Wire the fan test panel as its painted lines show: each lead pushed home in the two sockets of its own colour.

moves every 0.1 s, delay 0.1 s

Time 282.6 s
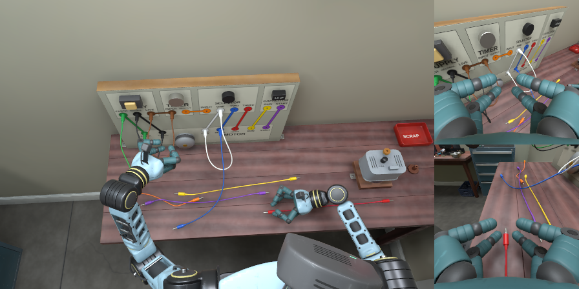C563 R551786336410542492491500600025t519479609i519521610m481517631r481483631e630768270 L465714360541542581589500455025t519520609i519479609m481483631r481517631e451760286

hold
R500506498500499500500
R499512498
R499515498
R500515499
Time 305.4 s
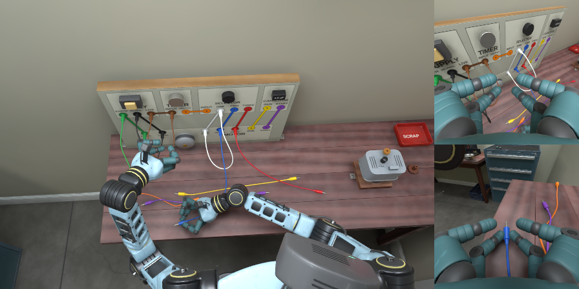C563 R472786326413543475472500596025t519479609i519521610m481511632r481489632e588761305 L465714360541542581589500455025t519520609i519479609m481483631r481517631e451760286

R546456529500526501500
R548457530500527501500
R549458531500527501500
R550460531500527500500
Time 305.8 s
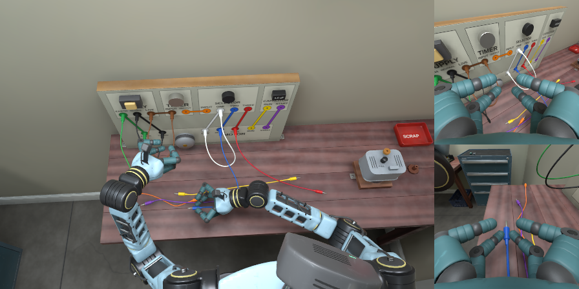C563 R486772335410543499499500600025t519479609i519521610m481511632r481489632e604763305 L465714360541542581589500455025t519520609i519479609m481483631r481517631e451760286

R550461532500528500500
R550461533500528500500
R550461534500529500500
R549462535500530500500
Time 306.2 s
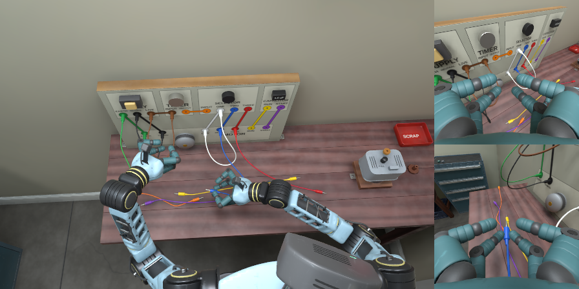C563 R501759346413543525528500596025t519479609i519521610m481511632r481489632e613764301 L465714360541542581589500455025t519520609i519479609m481483631r481517631e451760286

R548462537500531500500
R545462539499533499500
R542461540499535499500
R535462542499537499500
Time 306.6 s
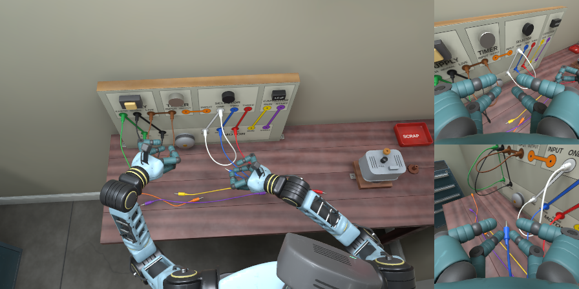C563 R516747358426544552557500582025t519479609i519521610m481511632r481489632e614765299 L465714360541542581589500455025t519520609i519479609m481483631r481517631e451760286

R527465544500539500500
R515469546500540500500e452485525
R502475547499540500500e445479528
R487481549499538500500e438471529
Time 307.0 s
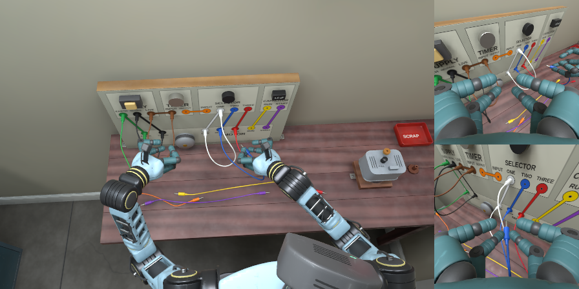C563 R526736373453545576585500553025t519479609i519521610m481511632r481489632e602763305 L465714360541542581589500455025t519520609i519479609m481483631r481517631e451760286

R476487549500535499500e436465525
R473492542501528499500e446465520
R476496534501520499500e462467518
R484499524501512500500e479475515
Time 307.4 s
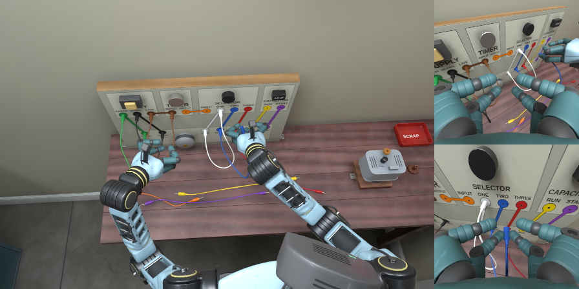C563 R521732389485546588599501517025t519479609i519521610m481511632r481489632e584753313 L465714360541542581589500455025t519520609i519479609m481483631r481517631e451760286

R491500516e490481513
R496500509500503500500
R498500504
hold
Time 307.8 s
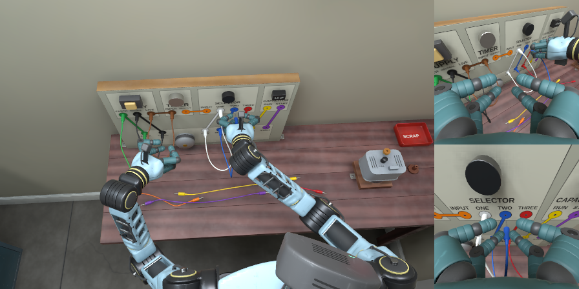C563 R517731396495545589600500506025t519479609i519521610m481511632r481489632e579746317 L465714360541542581589500455025t519520609i519479609m481483631r481517631e451760286

hold
hold
hold
R501499500
R501499502
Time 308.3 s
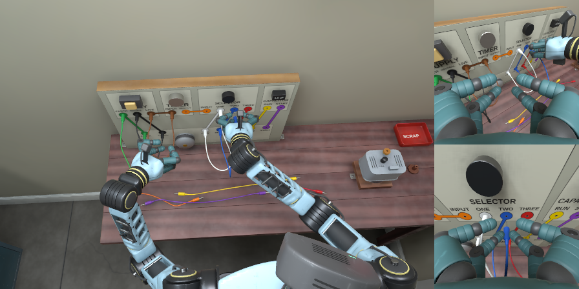C563 R517731396495545589600500506025t519479609i519521610m481511632r481489632e578746318 L465714360541542581589500455025t519520609i519479609m481483631r481517631e451760286

R500499504499501500500
R499500505
R499500506
R500499506
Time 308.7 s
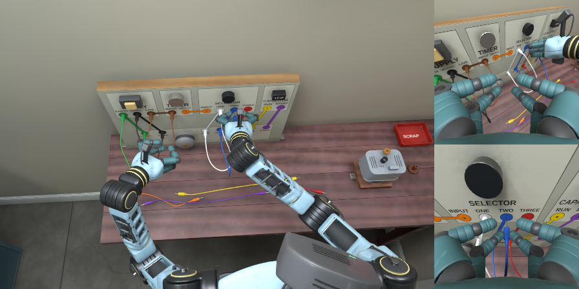C563 R517731398496546589600500505025t519479609i519521610m481511632r481489632e578745318 L465714360541542581589500455025t519520609i519479609m481483631r481517631e451760286

R501499506
R501499505
R501499505
R501499505
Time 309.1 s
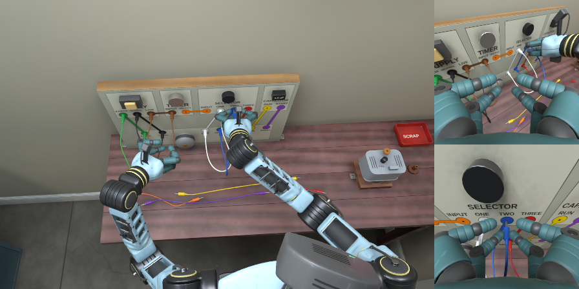C563 R516731400496546589600500505025t519479609i519521610m481511632r481489632e577744319 L465714360541542581589500455025t519520609i519479609m481483631r481517631e451760286

R501500507
R501500509
R501501511
R501501500m500497499r500502500
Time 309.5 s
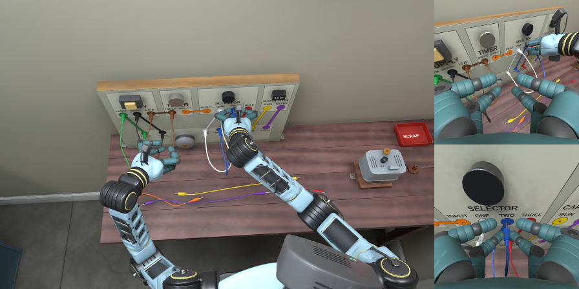C563 R516731401496547588600500505025t519479609i519521610m481511632r481490631e576743319 L465714359541542581589500455025t519520609i519479609m481483631r481517631e451760286

Rm500495498
Rm500493497r500502500
Rm500491496r500504499
Rm500490496r500507498
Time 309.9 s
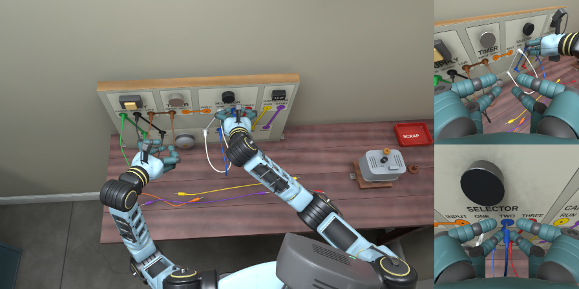C563 R516732401496547588600500505025t519479609i519521610m481511632r481488632e576743319 L465714360541543581589500455025t519520609i519479609m481483631r481517631e451760286

Rm500489496r500509497
R502499497
R502499492
R503499488500501500500
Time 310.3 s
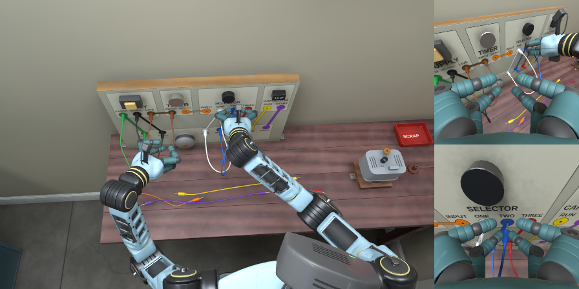C563 R516731401496546589600500505025t519479609i519521610m481509631r481488632e577744319 L465714360541542581589500455025t519520609i519479609m481483631r481517631e451760286

R503499488
R502499490
hold
hold
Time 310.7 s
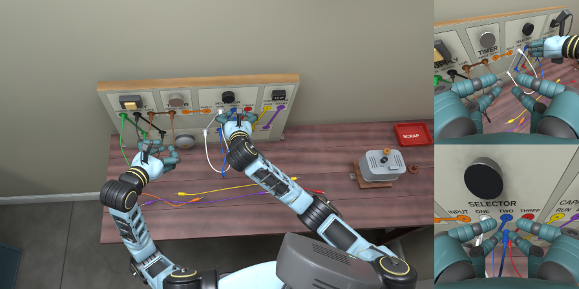C563 R517731397496546589600500504025t519479609i519521610m481509631r481488632e577745318 L465714360541542581589500455025t519520609i519479609m481483631r481517631e451760286

hold
hold
R502499500501496500500
R503498502502492500500
R504496504503488500500
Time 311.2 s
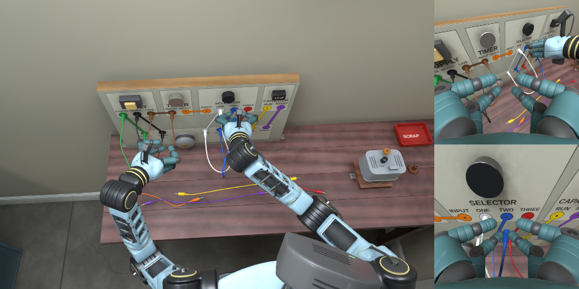C563 R517731397496546589600500505025t519479609i519521610m481509631r481488632e577745318 L465714360541542581589500455025t519520609i519479609m481483631r481517631e451760286

R504497504503490500500
R503497505
R501498504
R500499504
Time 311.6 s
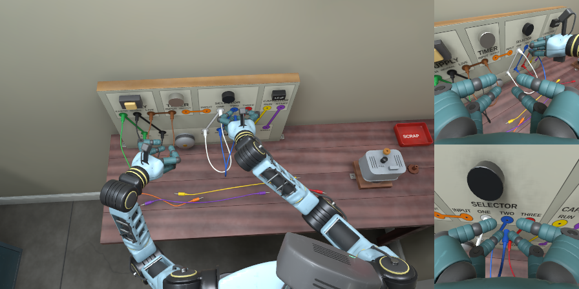C563 R517731399487544589599500515025t519479609i519521610m481509631r481488632e581747318 L465714360541542581589500455025t519520609i519479609m481483631r481517631e451760286

R500499504
R501499504
hold
hold
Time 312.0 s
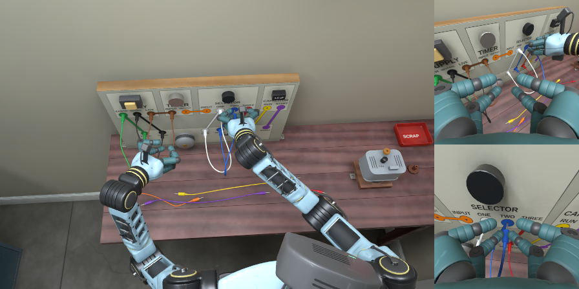C563 R517730400486543589599499516025t519479609i519521610m481509631r481488632e581747318 L465714360541542581589500455025t519520609i519479609m481483631r481517631e451760286

hold
R502499493
R502500488
R502500487e504504498
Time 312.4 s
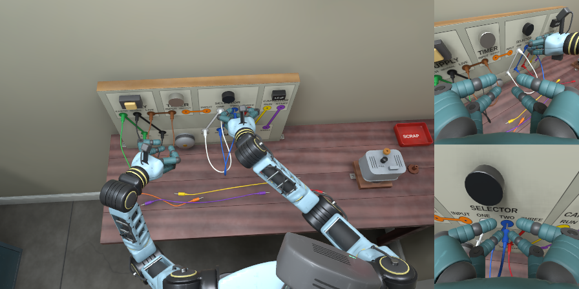C563 R517730400486543589599500516025t519479609i519521610m481509631r481488632e581747318 L465714360541542581589500455025t519520609i519479609m481483631r481517631e451760286

R501499490
R501499493
hold
hold
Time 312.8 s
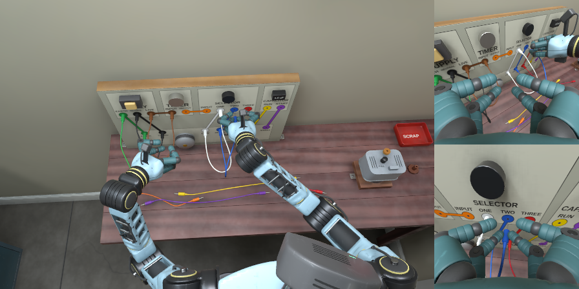C563 R517730397486543589599500516025t519479609i519521610m481509631r481488632e582748318 L465714360541542581589500455025t519520609i519479609m481483631r481517631e451760286

hold
hold
R502499500500499500500
R501499503
R501499505499498501500
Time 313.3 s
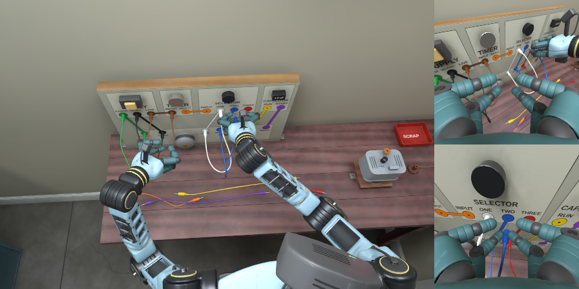C563 R517730397486543589599500516025t519479609i519521610m481509631r481488632e582748318 L465714360541542581589500455025t519520609i519479609m481483631r481517631e451760286

R501499506
R501499506
R500500505
R500500505
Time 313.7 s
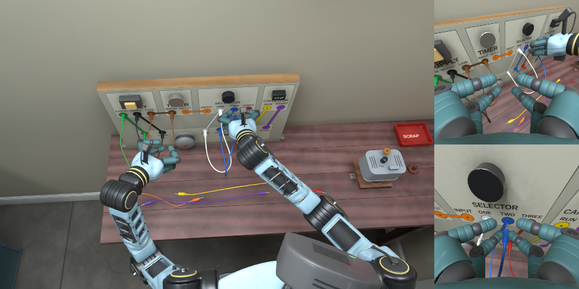C563 R517730399484544588598500518025t519479609i519521610m481509631r481488632e582747318 L465714360541542581589500455025t519520609i519479609m481483631r481517631e451760286

R501500504
R501499504
hold
hold
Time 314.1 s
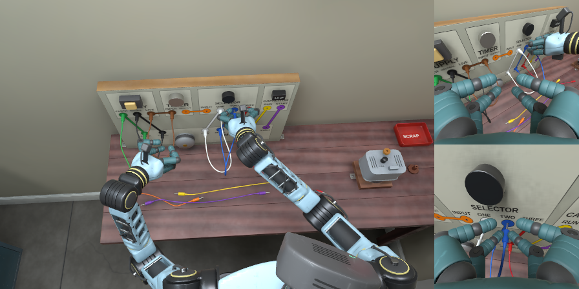C563 R517731401484544588598500518025t519479609i519521610m481509631r481488632e582746319 L465714360541542581589500455025t519520609i519479609m481483631r481517631e451760286

hold
hold
R502499493
R502499488
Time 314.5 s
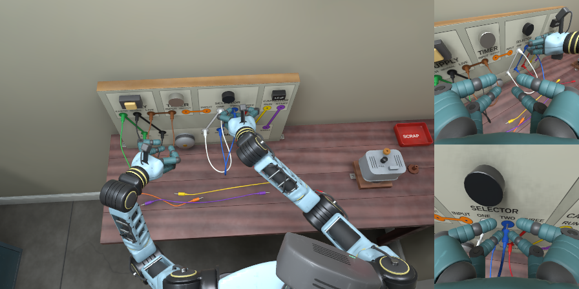C563 R517730401484544588598500518025t519479609i519521610m481509631r481488632e582746319 L465714360541542581589500455025t519520609i519479609m481483631r481517631e451760286

R502500487
R502499489
hold
hold
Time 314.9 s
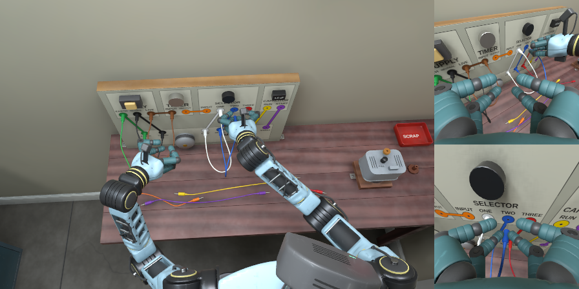C563 R517730398484544588598501518025t519479609i519521610m481509631r481488632e582748318 L465714360541542581589500455025t519520609i519479609m481483631r481517631e451760286

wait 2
R501500500
R501500502500500499500
R501500504
R501499505
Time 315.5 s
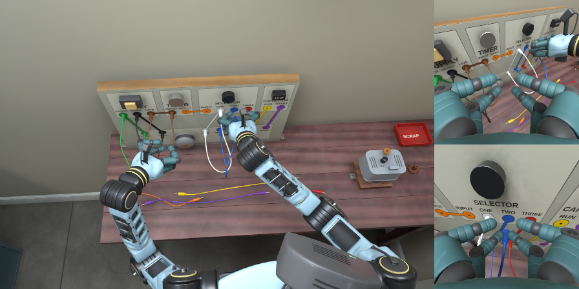C563 R517731398484544588598500518025t519479609i519521610m481509631r481488632e582748318 L465714360541542581589500455025t519520609i519479609m481483631r481517631e451760286

R501499505
R501499505
R501499504
R501499504
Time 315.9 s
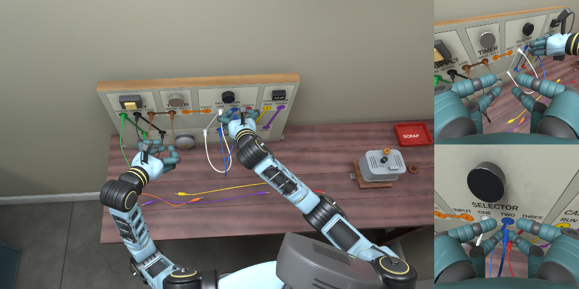C563 R517731400484544588598499518025t519479609i519521610m481509631r481488632e582747318 L465714360541542581589500455025t519520609i519479609m481483631r481517631e451760286

R501499503
hold
hold
hold
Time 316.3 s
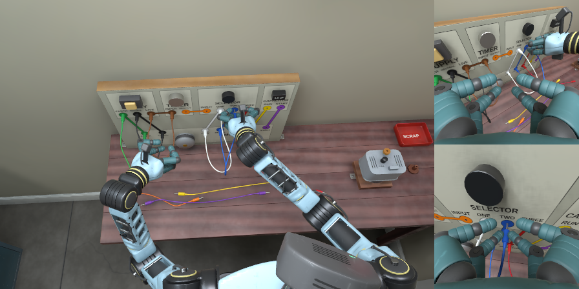C563 R517731401484544588598500518025t519479609i519521610m481509631r481488632e581746319 L465714360541542581589500455025t519520609i519479609m481483631r481517631e451760286

R501500493
R502500488e504503499
R502500487
R502499489
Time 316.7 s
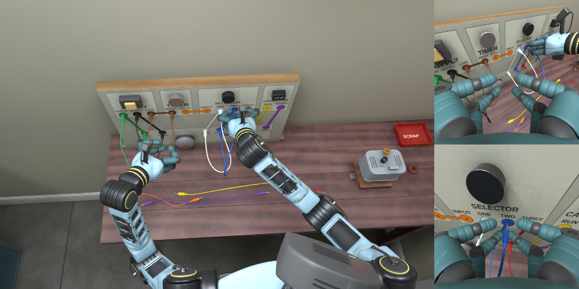C563 R517731400484544588598500518025t519479609i519521610m481509631r481488632e582747318 L465714360541542581589500455025t519520609i519479609m481483631r481517631e451760286

hold
hold
hold
hold
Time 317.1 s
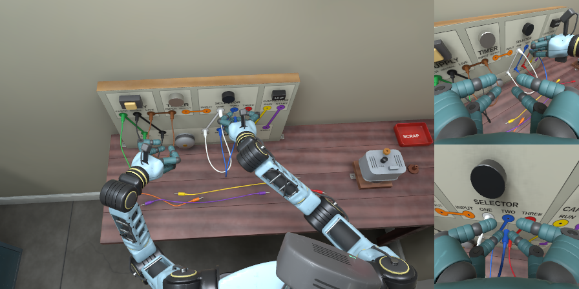C563 R517731397484544588598499518025t519479609i519521610m481509631r481488632e582748318 L465714360541542581589500455025t519520609i519479609m481483631r481517631e451760286

R501499500
R501500502
R501500504501500501500
R501500505
R501499505
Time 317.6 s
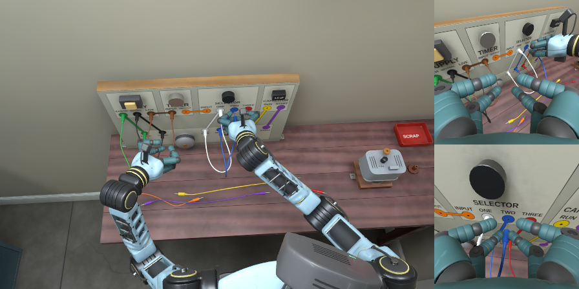C563 R517731398484544588598500518025t519479609i519521610m481509631r481488632e582747318 L465714360541542581589500455025t519520609i519479609m481483631r481517631e451760286

R501499505
R500499504
R501500504
R501499503
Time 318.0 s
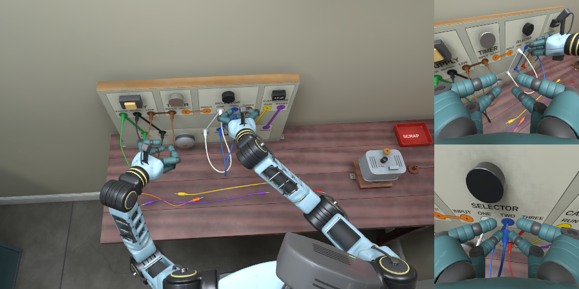C563 R517731400484544589598500518025t519479609i519521610m481509631r481488632e582747318 L465714360541542581589500455025t519520609i519479609m481483631r481517631e451760286

R501499502
hold
hold
hold
R502500493
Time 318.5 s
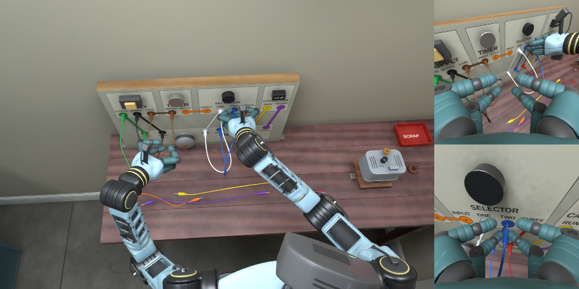C563 R517731401484544589598500518025t519479609i519521610m481509631r481488632e582746319 L465714360541542581589500455025t519520609i519479609m481483631r481517631e451760286

R502500488
R502500487
R502499489
hold
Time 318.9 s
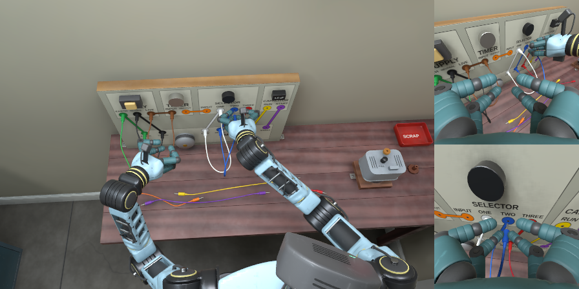C563 R517731398484543589598500518025t519479609i519521610m481509631r481488632e582748318 L465714360541542581589500455025t519520609i519479609m481483631r481517631e451760286

R501499496
hold
hold
hold
hold
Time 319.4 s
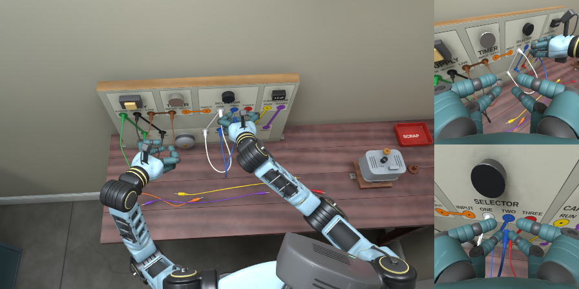C563 R517731397484543589598500518025t519479609i519521610m481509631r481488632e582748317 L465714360541542581589500455025t519520609i519479609m481483631r481517631e451760286

R501500500
R501500503499500500500
R501501505
R501501506499500500500
R501500506
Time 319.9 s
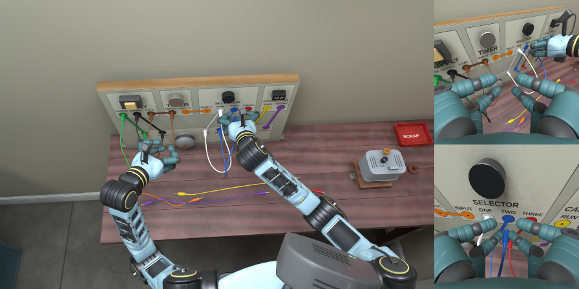C563 R517731398484544588598500518025t519479609i519521610m481509631r481488632e582748318 L465714360541542581589500455025t519520609i519479609m481483631r481517631e451760286

R501500506
R501499506
R501499505
R501499504
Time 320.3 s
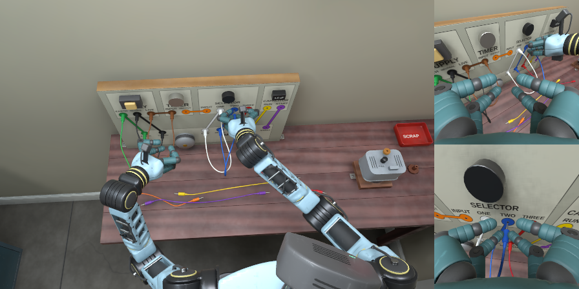C563 R517731401484545588598500518025t519479609i519521610m481509631r481488632e582747318 L465714360541542581589500455025t519520609i519479609m481483631r481517631e451760286

R501499504
R501500504500500500500m500501500r500505497
R501500499r500508496
Rm500502501r500509496
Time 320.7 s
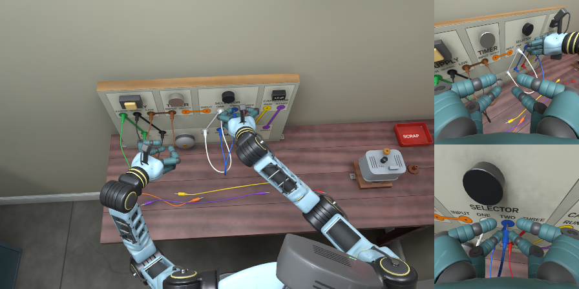C563 R517731401484545588598500518025t519479609i519521610m481510631r481488632e581746319 L465714360541542581589500455025t519520609i519479609m481483631r481517631e451760286

Rr500511495
Rm500496500r500510496
Rm500495499r500504499
Rm500498499r500496502
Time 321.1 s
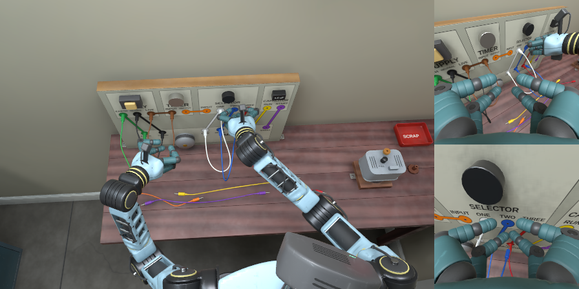C563 R517731401484545588598500518025t519479609i519521610m481511632r481497628e581746318 L465714360541542581589500455025t519520609i519479609m481483631r481517631e451760286

Rm500506499r500488503
hold
Rr500490502
hold
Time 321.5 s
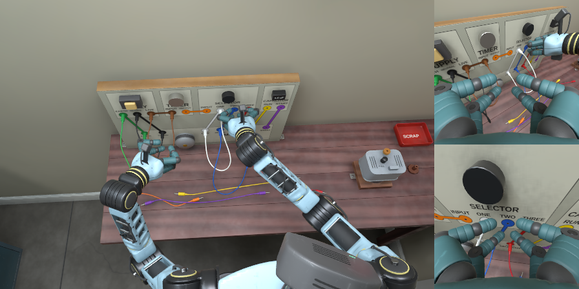C563 R517731401484545588598500518025t519479609i519521610m481515631r481488631e581746318 L465714360541542581589500455025t519520609i519479609m481483631r481517631e451760286

Rr500497500
hold
hold
hold
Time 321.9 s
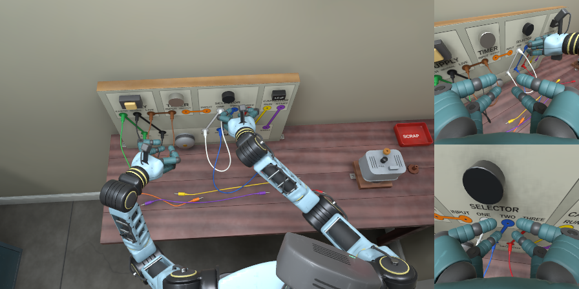C563 R517731401484545588598500518025t519479609i519521610m481516631r481484631e581746318 L465714360541542581589500455025t519520609i519479609m481483631r481517631e451760286

hold
hold
hold
hold
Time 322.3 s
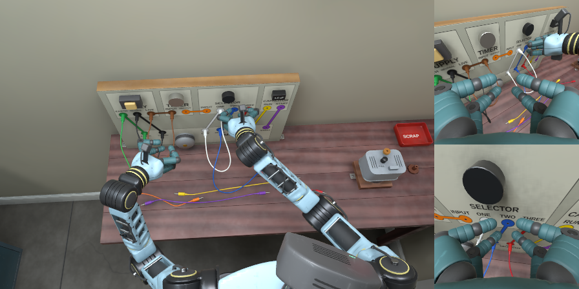C563 R517731401484545588598500518025t519479609i519521610m481517631r481484631e581746318 L465714360541542581589500455025t519520609i519479609m481483631r481517631e451760286

hold
hold
hold
hold
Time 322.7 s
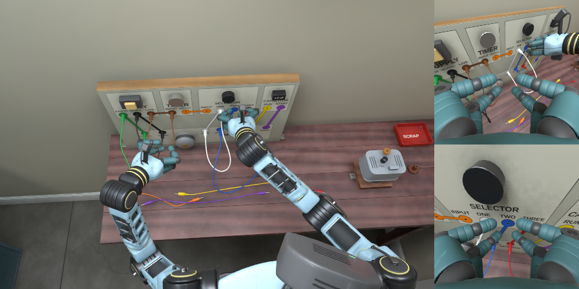C563 R517731401484545588598500518025t519479609i519521610m481517631r481484631e581746318 L465714360541542581589500455025t519520609i519479609m481483631r481517631e451760286

R508493486500499500500 L510511501500506500500
R516486474500498500500 L520523502500512500500
R533484467500496500500 L531536502500517500500
R548484467500495500500e535519493 L538544500501519500500
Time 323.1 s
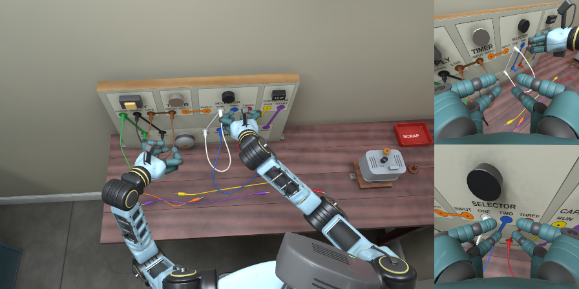C563 R519729397483545588598500519025t519479609i519521610m481517631r481484631e582748318 L469718361547542578586500448025t519520609i519479609m481483631r481517631e453762284

R561488474500493500500e546520492 L542549498501519500500
R568490481501491500500e552518490 L544551495500518500500
R570492487501490499500e554515488 L544551492500517500500
R572491490501490499500e555511486 L544551490500515500500
